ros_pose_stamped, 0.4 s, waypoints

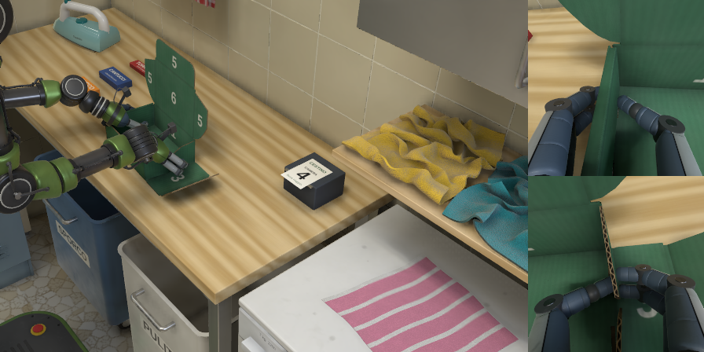R 557 -130 15, 66 -5 -75, -7 -100 0, 0, tips 0 -7 129, 12 7 130, -12 9 130. L 581 101 27, 81 7 -59, -3 -99 -15, 6, tips 0 9 142, 12 -15 146, -12 -13 145. Base. Camera -243 -1383 1102, 53 60 -60, 76 -64 3
right_pose: {position: {x: 0.5568, y: -0.1301, z: 0.0150}, orientation: {x: 0.934, y: -0.035, z: 0.356, w: 0.011}}
right_gripper: {position: 0.0000}
right_thumb: {thumb_x: 0.0000, thumb_y: -0.0074, thumb_z: 0.1289}
right_index: {index_x: 0.0115, index_y: 0.0073, index_z: 0.1304}
right_middle: {middle_x: -0.0115, middle_y: 0.0086, middle_z: 0.1300}
left_pose: {position: {x: 0.5815, y: 0.1006, z: 0.0266}, orientation: {x: -0.890, y: 0.046, z: -0.450, w: 0.062}}
left_gripper: {position: 0.0062}
left_thumb: {thumb_x: 0.0000, thumb_y: 0.0094, thumb_z: 0.1421}
left_index: {index_x: 0.0115, index_y: -0.0149, index_z: 0.1456}
left_middle: {middle_x: -0.0115, middle_y: -0.0129, middle_z: 0.1451}
base: {forward: 0.0000, left: 0.0000, turn_left: 0.000}

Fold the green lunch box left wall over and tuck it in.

right_pose: {position: {x: 0.5581, y: -0.1299, z: 0.0106}, orientation: {x: 0.934, y: -0.035, z: 0.357, w: 0.012}}
right_thumb: {thumb_x: 0.0000, thumb_y: -0.0021, thumb_z: 0.1263}
right_index: {index_x: 0.0115, index_y: 0.0045, index_z: 0.1293}
right_middle: {middle_x: -0.0115, middle_y: 0.0012, middle_z: 0.1245}
left_pose: {position: {x: 0.5807, y: 0.1016, z: 0.0239}, orientation: {x: -0.884, y: 0.055, z: -0.462, w: 0.041}}
left_gripper: {position: 0.0090}
left_thumb: {thumb_x: 0.0000, thumb_y: 0.0104, thumb_z: 0.1422}
left_index: {index_x: 0.0115, index_y: -0.0149, index_z: 0.1462}
left_middle: {middle_x: -0.0115, middle_y: -0.0128, middle_z: 0.1456}
base: {forward: 0.0000, left: 0.0001, turn_left: 0.000}
